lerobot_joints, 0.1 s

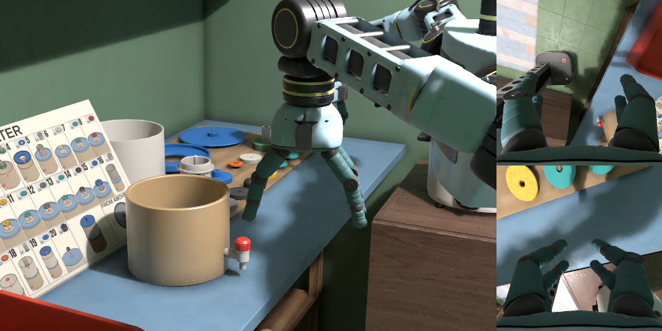R joints 51 102 -74 68 -74 72 -90, 278 -701 119, 1 0 -100, -58 -82 0, 33, tips 18 -25 131, 19 25 131, -19 25 132, -19 -24 131. L joints 136 81 -112 132 -69 102 49, 329 283 297, 0 0 -100, 100 -5 0, 112, tips 18 66 131, 19 -66 131, -19 -66 131, -19 66 131. Torso joints 772. Base. Camera 333 1163 640, 7 -95 -31, -100 -8 1
{"right_j1.pos": 50.8, "right_j2.pos": 101.8, "right_j3.pos": -74.0, "right_j4.pos": 68.1, "right_j5.pos": -73.8, "right_j6.pos": 71.8, "right_j7.pos": -90.0, "right_grip.pos": 30, "right_thumb_x.pos": 18.3, "right_thumb_y.pos": -24.7, "right_thumb_z.pos": 131.4, "right_index_x.pos": 18.6, "right_index_y.pos": 25.0, "right_index_z.pos": 131.2, "right_middle_x.pos": -18.6, "right_middle_y.pos": 24.9, "right_middle_z.pos": 131.6, "right_ring_x.pos": -18.6, "right_ring_y.pos": -24.4, "right_ring_z.pos": 131.4, "left_j1.pos": 136.0, "left_j2.pos": 80.6, "left_j3.pos": -112.4, "left_j4.pos": 132.1, "left_j5.pos": -68.9, "left_j6.pos": 102.0, "left_j7.pos": 49.3, "left_grip.pos": 100, "left_thumb_x.pos": 18.3, "left_thumb_y.pos": 65.9, "left_thumb_z.pos": 130.7, "left_index_x.pos": 18.6, "left_index_y.pos": -66.2, "left_index_z.pos": 131.0, "left_middle_x.pos": -18.6, "left_middle_y.pos": -66.2, "left_middle_z.pos": 131.1, "left_ring_x.pos": -18.6, "left_ring_y.pos": 65.9, "left_ring_z.pos": 131.2, "t1.pos": 772.1, "forward.pos": 0.0, "left.pos": 0.0, "turn_left.pos": 0.0}

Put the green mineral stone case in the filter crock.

{"right_j1.pos": 50.8, "right_j2.pos": 101.6, "right_j3.pos": -73.9, "right_j4.pos": 67.8, "right_j5.pos": -73.9, "right_j6.pos": 71.9, "right_j7.pos": -90.1, "right_grip.pos": 30, "right_thumb_x.pos": 18.3, "right_thumb_y.pos": -24.6, "right_thumb_z.pos": 131.4, "right_index_x.pos": 18.6, "right_index_y.pos": 24.7, "right_index_z.pos": 131.1, "right_middle_x.pos": -18.6, "right_middle_y.pos": 24.7, "right_middle_z.pos": 131.6, "right_ring_x.pos": -18.6, "right_ring_y.pos": -24.3, "right_ring_z.pos": 131.4, "left_j1.pos": 135.9, "left_j2.pos": 80.4, "left_j3.pos": -112.5, "left_j4.pos": 132.0, "left_j5.pos": -68.9, "left_j6.pos": 102.0, "left_j7.pos": 49.3, "left_grip.pos": 100, "left_thumb_x.pos": 18.2, "left_thumb_y.pos": 65.9, "left_thumb_z.pos": 130.6, "left_index_x.pos": 18.6, "left_index_y.pos": -66.6, "left_index_z.pos": 131.1, "left_middle_x.pos": -18.6, "left_middle_y.pos": -65.9, "left_middle_z.pos": 131.2, "left_ring_x.pos": -18.6, "left_ring_y.pos": 66.2, "left_ring_z.pos": 131.5, "t1.pos": 772.1, "forward.pos": 1.0, "left.pos": -1.0, "turn_left.pos": 0.0}
